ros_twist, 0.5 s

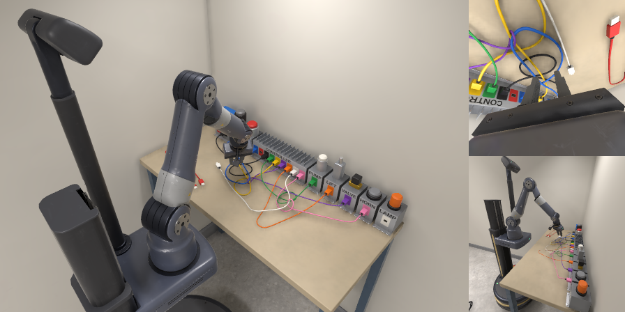R 497 197 81, 20 36 -91, -87 49 0, 32. Base. Camera -222 -645 939, 52 61 -60, 75 -66 -3

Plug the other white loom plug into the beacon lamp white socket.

twist: {linear: {x: -0.042, y: 0.145, z: -0.016}, angular: {x: -0.01, y: 0.00, z: 0.29}}
gripper: {position: 0.032}
cmd_vel: {linear: {x: 0.000, y: 0.000}, angular: {z: 0.000}}
